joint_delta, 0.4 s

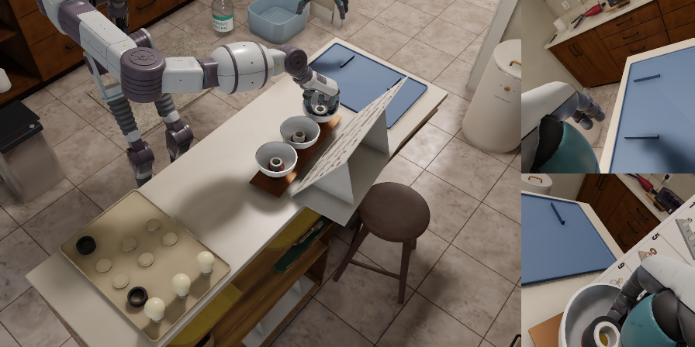R joints 110 0 -101 80 67 -49 41, 690 353 89, -2 0 -100, 63 78 -1, 28, tips 19 24 153, 22 91 154, 9 55 79. L joints 119 119 -95 137 55 -77 66, 383 613 194, 0 0 -100, -71 -71 0, 119, tips 22 22 148, 30 -138 149, 6 -138 150. Torso joints 491. Camera 1558 -551 1267, -50 38 -78, 60 80 0

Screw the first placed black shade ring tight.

R415429594488262151940485t504509499i501490499m500500500 L500501500499500502498500t500500500
